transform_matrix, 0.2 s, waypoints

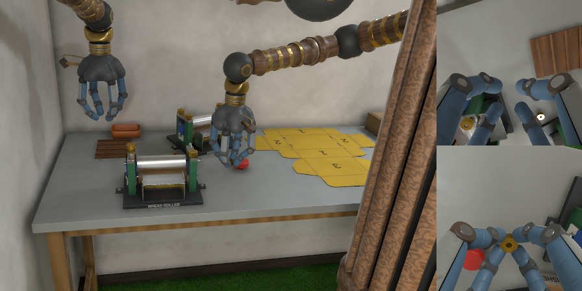R 441 216 83, 0 0 -100, 68 73 0, 19, tips 0 -20 178, 19 0 178, -1 19 178, -19 -1 179. L 631 559 189, 1 0 -100, 94 35 1, 34, tips 0 26 178, 27 0 179, 0 -27 178, -26 0 179. Base. Camera -489 649 594, 84 -35 -41, -36 -93 6
right matrix: -0.729 0.685 0.002 0.441 0.685 0.729 -0.001 0.216 -0.002 0.001 -1.000 0.083; gripper: 0.019; thumb: 0.000 -0.020 0.178; index: 0.019 0.000 0.178; middle: -0.001 0.019 0.178; ring: -0.019 -0.001 0.179
left matrix: -0.351 0.936 0.006 0.631 0.936 0.351 -0.001 0.559 -0.004 0.005 -1.000 0.189; gripper: 0.034; thumb: 0.000 0.026 0.178; index: 0.027 0.000 0.179; middle: 0.000 -0.027 0.178; ring: -0.026 0.000 0.179
base: 0.000 0.000 0.000

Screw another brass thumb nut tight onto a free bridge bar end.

right matrix: -0.919 0.394 0.001 0.445 0.394 0.919 -0.001 0.228 -0.001 -0.001 -1.000 0.100; gripper: 0.004; thumb: 0.000 -0.005 0.169; index: -0.005 0.000 0.164; middle: 0.000 -0.004 0.164; ring: 0.005 0.000 0.164
left matrix: -0.351 0.937 0.006 0.631 0.937 0.351 -0.002 0.558 -0.004 0.005 -1.000 0.189; index: 0.027 0.001 0.179; ring: -0.026 -0.001 0.178
